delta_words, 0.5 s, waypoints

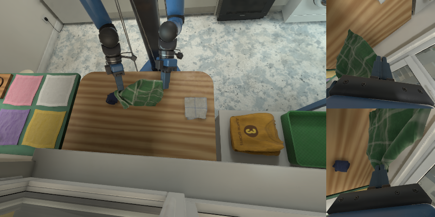R -287 623 330, -5 79 -61, 53 -50 -69, 2. L -65 605 315, -14 66 -74, 62 -53 -59, 4. Base. Camera 1028, -11 94 32, 99 12 0

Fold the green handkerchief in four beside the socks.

R right 1 down 45 away 16 cw 11 tipright 10 close 1 L left 5 up 2 away 17 tipnear 3 cw 8 tipright 15 close 4 B500500500
